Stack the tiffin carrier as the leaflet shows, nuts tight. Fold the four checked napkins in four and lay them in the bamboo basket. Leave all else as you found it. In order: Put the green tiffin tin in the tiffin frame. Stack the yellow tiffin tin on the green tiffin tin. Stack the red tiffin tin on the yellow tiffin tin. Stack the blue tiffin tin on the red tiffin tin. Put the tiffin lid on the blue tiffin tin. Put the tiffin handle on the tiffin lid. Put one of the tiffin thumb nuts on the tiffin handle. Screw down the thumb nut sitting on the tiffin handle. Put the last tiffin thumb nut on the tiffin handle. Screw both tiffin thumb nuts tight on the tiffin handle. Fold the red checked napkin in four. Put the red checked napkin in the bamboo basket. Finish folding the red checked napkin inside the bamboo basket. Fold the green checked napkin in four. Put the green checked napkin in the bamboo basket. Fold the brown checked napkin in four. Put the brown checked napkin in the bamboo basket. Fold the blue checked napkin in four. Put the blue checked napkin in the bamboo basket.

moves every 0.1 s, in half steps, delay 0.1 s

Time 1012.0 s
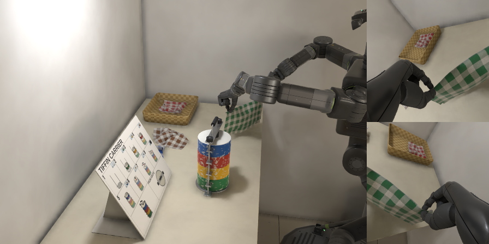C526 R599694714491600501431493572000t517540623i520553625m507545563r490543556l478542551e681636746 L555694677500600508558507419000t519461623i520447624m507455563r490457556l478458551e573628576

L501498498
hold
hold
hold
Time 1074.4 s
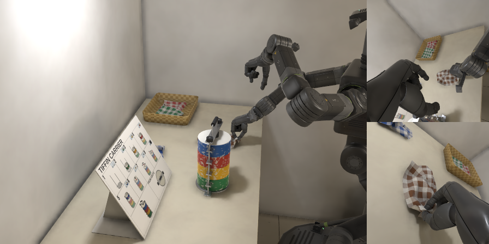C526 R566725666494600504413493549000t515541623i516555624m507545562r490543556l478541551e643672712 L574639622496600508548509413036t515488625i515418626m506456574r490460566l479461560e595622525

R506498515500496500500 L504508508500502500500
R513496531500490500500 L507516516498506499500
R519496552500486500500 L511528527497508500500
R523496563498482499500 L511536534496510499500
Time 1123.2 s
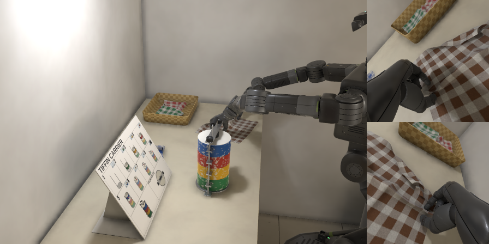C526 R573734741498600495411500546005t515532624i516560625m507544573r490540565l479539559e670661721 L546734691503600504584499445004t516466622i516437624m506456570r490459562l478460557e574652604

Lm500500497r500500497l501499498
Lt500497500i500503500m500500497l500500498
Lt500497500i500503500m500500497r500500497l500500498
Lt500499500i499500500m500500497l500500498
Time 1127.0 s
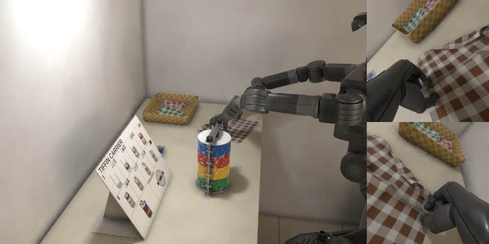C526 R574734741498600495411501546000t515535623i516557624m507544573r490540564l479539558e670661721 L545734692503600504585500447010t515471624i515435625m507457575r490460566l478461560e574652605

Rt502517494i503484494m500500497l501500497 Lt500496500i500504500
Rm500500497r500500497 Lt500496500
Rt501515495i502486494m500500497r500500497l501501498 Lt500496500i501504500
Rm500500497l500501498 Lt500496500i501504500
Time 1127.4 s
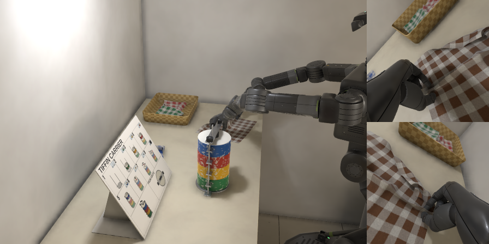C526 R574734741498600495411501546000t516539622i517554623m507544569r490540561l479540555e670661721 L545734692503600504585500447004t515467624i515438625m507457575r490460566l478461560e574652605

Ri502485494m500500497r500500497l500500498 Lt500496500i501504500
Rt502515494m500500497l500500498 Lt500496500i500504500
Rt502516494i503484493m500500497r500501498l500501498 Lt500496500i500504500
Rm500500497l500501498 Lt500496500i500504500
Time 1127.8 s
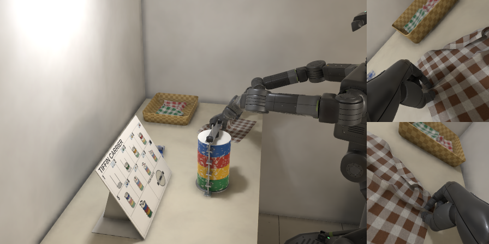C526 R574734741498600495411501546000t516539623i516554624m507544565r490540558l479540553e670661721 L545734692503600504585500447000t515462624i516443625m507457575r490460566l478461560e574652605

Ri503484493m500501498r500501499 Lt500496500i501504500
Rr499501499l500501499 Lt500495500i501504500
Lt500495500i501505500
Rr499501499 Lt499494499i500506499
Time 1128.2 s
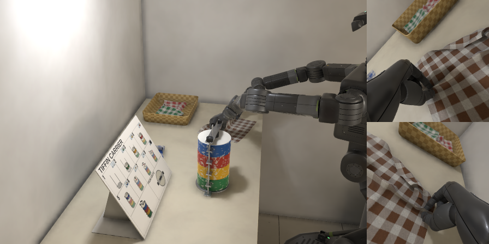C526 R574734741498600495411501546000t516539623i517554624m507545563r490542557l478542551e670661721 L545734692503600504585500447000t515460625i517445626m506457575r490460566l478461560e574652605

Rr500501499 Lt500495499i501507498
Rr500502499 Lt500493498i501508498m500500499l501500499
Lt501485494i503516494m500500497r500500497l501500498
Lt502477490i504523490l501500497
Lt502475490i504525489m500500497r500500497
Lt502475490m500500497r500500497l501500497
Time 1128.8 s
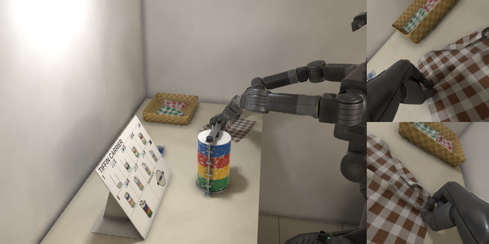C526 R574734741498600495411501546000t516539623i517554624m507545563r490543556l478542551e670661721 L545734692503600504585500447000t515460625i517446626m507457572r490460564l479461558e574652605

Lm500500497r500500497
Lm500500497r500500497l500500498
Lm500500497r500500497l500500498
Lm500500497l500500498
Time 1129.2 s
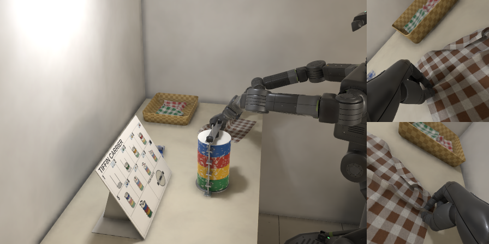C526 R574734741498600495411501546000t516539623i517554624m507545563r490543556l478542551e670661721 L545734692503600504585500447000t515459625i517446626m507457568r490460561l479461555e574652605

Lm500500497r500499497l500499498
Lm500500497l500499498
Lr500499498
Lm500499498r500499498l500499498
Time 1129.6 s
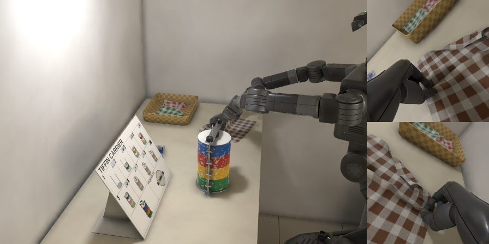C526 R574734741498600495411501546000t516539623i517554624m507545563r490543556l478542551e670661721 L545734692503600504585500447000t515459625i517446626m507457564r490459558l478460552e574652605

hold
Lr499499499l500499499
Lm500499499r499498499
R501494498500498500500 L500498497
R501488498 L500492497
R501480498502496501500 L500484497500502500500
R500474497502496501500i503483493e502482504 L503474497
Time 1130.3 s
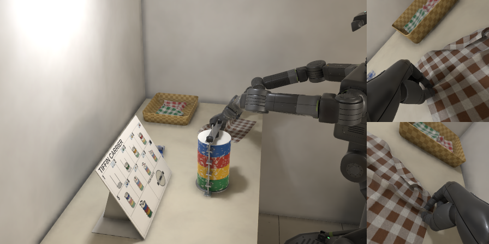C526 R574733742498600495411501545000t516539623i517554624m507545563r490543556l478542551e671660722 L545733692503600504584499446000t515459625i517446626m507455562r490457556l478458551e574651604

R501470496502496501500 L503470497502502501500
R501468496 L503470497
R501472498500498500500t501518493 L500474497
R501472498i503483492 L501472498
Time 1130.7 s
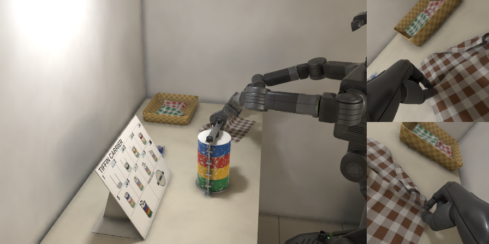C526 R574728741498600495410500543000t516539623i517553624m507545563r490543556l478542551e672657723 L545728691503600505584500445000t515459625i517446626m507455562r490457556l478458551e573648603

R501472498 L501472498
R501470498t501518493 L501472498
R501472498 L503472497
R501472498t500518493 L503472497
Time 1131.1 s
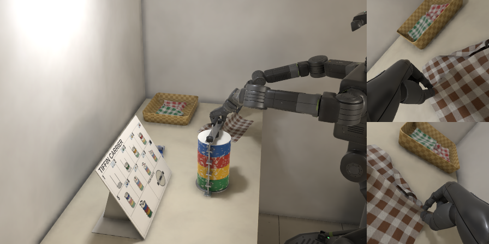C526 R574723742498600495410500543000t517539623i520553625m507545563r490543556l478542551e673654724 L545723692503600505584500446000t515459625i517446626m507455562r490457556l478458551e572645602

R500476497 L501476498
R501482498 L500484497
L500490497
R503496497
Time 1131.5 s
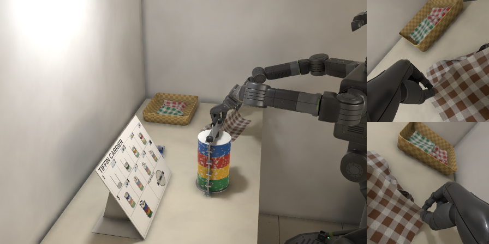C526 R573719742498600495410500543000t518539623i520553625m507545563r490543556l478542551e673653724 L546719692503600505584500445000t515459625i517446626m507455562r490457556l478458551e572644601

hold
L501498498
hold
hold
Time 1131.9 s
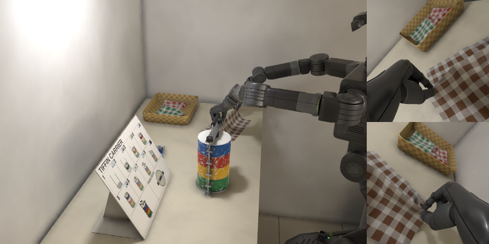C526 R574719742498600495410500543000t518539623i520553625m507545563r490543556l478542551e673653725 L545719692503600505584500446000t515459625i517446626m507455562r490457556l478458551e572644601

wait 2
R501486498 L501492498
R501474498500502500500 L501484498500502500500
R503460497 L498474499e500484503
R504456495500504500500 L498470499500502500500
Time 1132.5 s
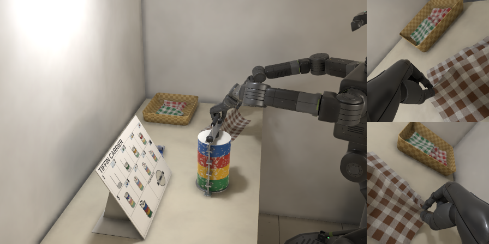C526 R574717742498600495410500543000t518539623i520553625m507545563r490543556l478542551e674651725 L545718692503600504583500445000t515459625i517446626m507455562r490457556l478458551e572642601

R503454497 L498470499500502500500
R504456495500504500500e500474503 L498470499500502500500
R505458497500504500500 L498468499500502500500
R508462494500506500500 L500468497500502500500
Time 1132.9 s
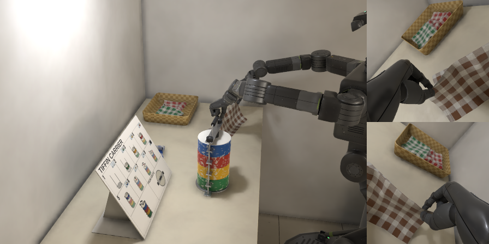C526 R574708741497600495411500545000t518539623i520553625m507545563r490543556l478542551e675646726 L545712692503600504583500444000t515459625i517446626m507455562r490457556l478458551e571639600

R510464490500508500500 L500470497500502500500
R514464483500510500500 L500470497500502500500
R519464477501512498500 L501470498500506500500
R524466471501512498500 L501468496500508500500
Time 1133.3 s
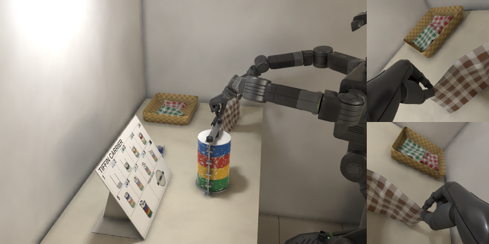C526 R576701739497600495414500551000t518539623i520553625m507545563r490543556l478542551e678642728 L545706692503600504582500443000t515459625i517446626m507455562r490457556l478458551e571636599

R527470467500512500500 L502466491500510500500
R529474464500512500500 L502464488500512500500
R529482464500512500500 L503466487500514500500e495478481
R528488466498512499500 L503468484500514500500e494482479
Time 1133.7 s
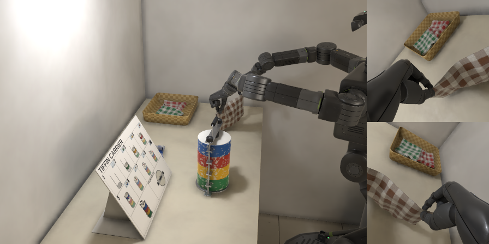C526 R581696733497600496418499558000t518539623i520553625m507545563r490543556l478542551e682638729 L545700691503600504577500437000t515459625i517446626m507455562r490457556l478458551e570633595

R527494467498512499500 L502472481502514501500e492486472
R527494467500512500500e509488502 L502480481500514500500e491494477
R525496466500510500500e509486502 L505488481501514498500
R525496466500510500500e509490502 L507490482501514498500
